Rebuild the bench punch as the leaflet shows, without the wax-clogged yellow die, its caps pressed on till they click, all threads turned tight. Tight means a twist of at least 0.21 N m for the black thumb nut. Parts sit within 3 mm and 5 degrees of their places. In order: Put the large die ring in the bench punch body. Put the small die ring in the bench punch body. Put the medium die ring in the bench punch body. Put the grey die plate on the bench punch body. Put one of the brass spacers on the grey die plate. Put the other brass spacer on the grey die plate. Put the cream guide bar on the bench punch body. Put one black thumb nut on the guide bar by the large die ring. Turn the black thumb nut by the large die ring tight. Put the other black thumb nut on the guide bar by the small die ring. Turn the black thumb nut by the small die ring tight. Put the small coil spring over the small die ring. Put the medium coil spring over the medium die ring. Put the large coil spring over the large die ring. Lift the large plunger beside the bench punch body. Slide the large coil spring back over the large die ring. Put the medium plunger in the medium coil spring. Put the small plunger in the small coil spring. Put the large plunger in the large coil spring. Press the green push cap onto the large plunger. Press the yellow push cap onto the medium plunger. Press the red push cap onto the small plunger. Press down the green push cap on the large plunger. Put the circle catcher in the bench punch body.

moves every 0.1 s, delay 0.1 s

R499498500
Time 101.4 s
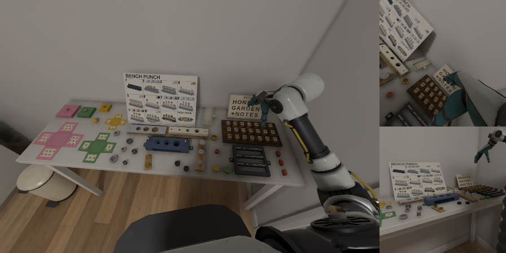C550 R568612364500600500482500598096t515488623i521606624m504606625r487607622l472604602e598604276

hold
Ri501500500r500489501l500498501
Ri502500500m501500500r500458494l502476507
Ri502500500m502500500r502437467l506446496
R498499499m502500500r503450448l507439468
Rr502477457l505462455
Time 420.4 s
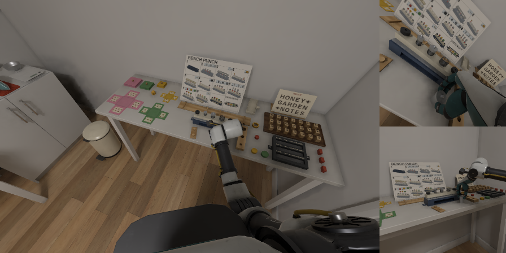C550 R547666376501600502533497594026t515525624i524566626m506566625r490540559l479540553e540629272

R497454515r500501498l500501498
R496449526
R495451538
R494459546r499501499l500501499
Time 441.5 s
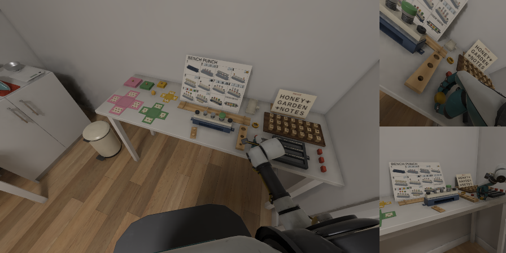C550 R585675358501600503533496594026t515524625i524564626m506565626r490540566l478539560e578625253

Rt502522494i499490497m500492497
Rm500491496r500500497l500500497
Rt502521494i498489497m500490496r500500497l500500498
Rl500500498
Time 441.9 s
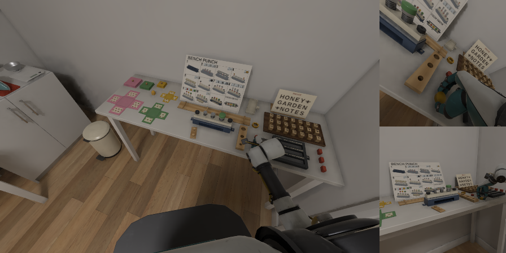C550 R585675358501600503533496594023t515526624i524564626m506565625r490540563l479540557e578625252

Rr500500497l501501498
hold
Rr500501497l500501498
R499498500
R498489501r499501498l500500498
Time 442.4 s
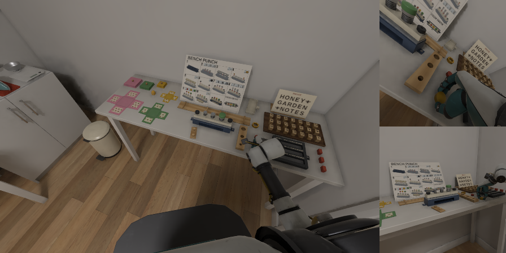C550 R585675358501600503533496594023t515526624i524563626m507565625r491541558l479541553e578625252

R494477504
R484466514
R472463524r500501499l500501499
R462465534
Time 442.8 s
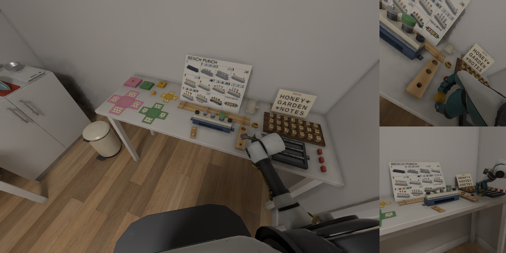C550 R581667361501600504533496594023t515526624i523563626m507565625r490541557l479541552e578625254

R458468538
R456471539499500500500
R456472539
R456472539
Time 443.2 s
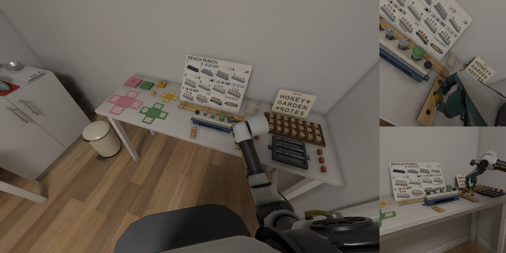C550 R566655374501600503533497594004t516538621i522556624m506559623r490542556l478542551e562628270

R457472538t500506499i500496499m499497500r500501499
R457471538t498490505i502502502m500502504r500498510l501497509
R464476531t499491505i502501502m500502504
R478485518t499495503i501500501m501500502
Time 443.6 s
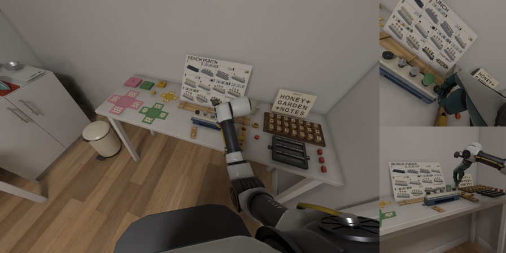C550 R550645389501600503533497594001t515540622i523555624m506556624r490540561l479539556e543623286

Rt500502501i500497500m500496500
Rt500505500i500496500m500495500
R500498498500500500500t500501500i500499500m500501500
R505502495t500484500i500517500m500517500
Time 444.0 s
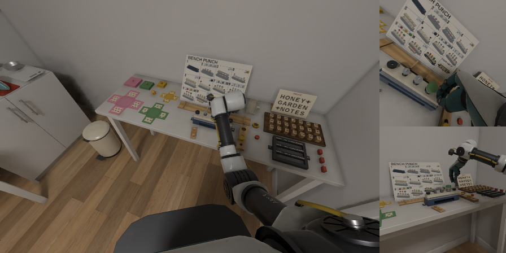C550 R547643392501600503533497594000t515540624i524553625m506553625r490540566l479539560e538620291

R512507490t500478500i500520500m500521500
R525515481i500519500m500517500
R536521474m500508500
R542526470501500500500
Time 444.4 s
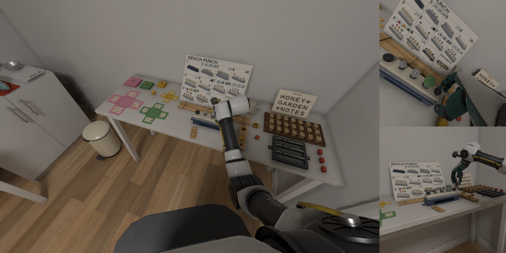C550 R553647387501600502533497594039t515520624i524573625m506574625r490540566l479539560e542622288

R542529471
R530527478
R516523487
R505516495
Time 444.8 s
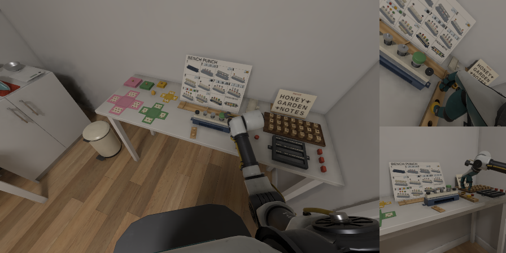C550 R566658379501600503533497594042t515518624i524575625m506575625r490540566l479539560e557626276

R500509499
hold
hold
hold
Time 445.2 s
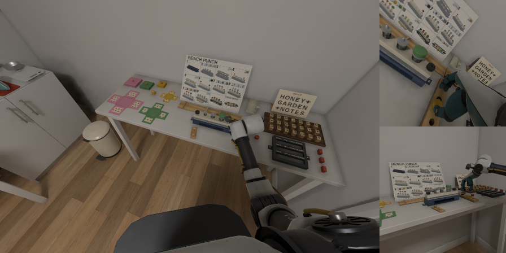C550 R567662378501600503533497594042t515518624i524575625m506575625r490540566l479539560e558627274

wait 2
R502503496
R506508493
R508514491
R507516493
